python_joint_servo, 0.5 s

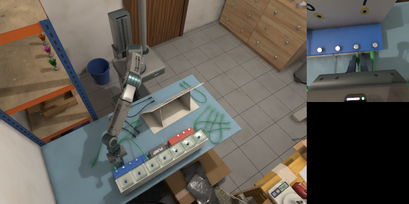R joints 27 67 -29 59 57 49 -70, 661 -434 45, 40 0 -92, -1 -100 0, 11. Torso joints 509. Base. Camera 1020 -443 1266, -45 29 -84, 52 85 2
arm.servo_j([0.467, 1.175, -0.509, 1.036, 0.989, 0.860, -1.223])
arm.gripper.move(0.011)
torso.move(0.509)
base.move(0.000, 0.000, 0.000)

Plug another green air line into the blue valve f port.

arm.servo_j([0.470, 1.195, -0.508, 0.990, 0.985, 0.869, -1.201])
arm.gripper.move(0.000)
base.move(0.000, 0.000, 0.001)
